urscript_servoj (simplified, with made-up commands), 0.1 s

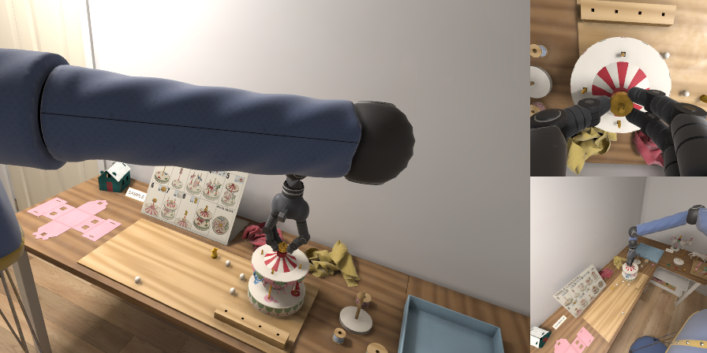R joints 88 46 -108 96 -72 -3 35, 769 -327 975, -1 0 -100, -26 97 0, 19, tips 0 -21 176, 15 21 178, -15 20 178. Torso joints 893. Base. Camera 16 -803 1645, 71 54 -45, 64 -76 10
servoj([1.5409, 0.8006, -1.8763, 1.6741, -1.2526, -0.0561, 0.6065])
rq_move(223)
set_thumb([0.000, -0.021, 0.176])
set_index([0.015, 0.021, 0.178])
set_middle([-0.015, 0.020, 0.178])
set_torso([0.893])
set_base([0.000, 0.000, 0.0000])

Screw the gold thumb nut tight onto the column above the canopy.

servoj([1.5043, 0.8107, -1.8185, 1.6749, -1.2891, -0.0826, 1.0246])
rq_move(248)
set_thumb([0.000, -0.009, 0.171])
set_index([0.015, 0.011, 0.174])
set_middle([-0.015, 0.009, 0.174])
set_base([0.000, 0.000, -0.0001])
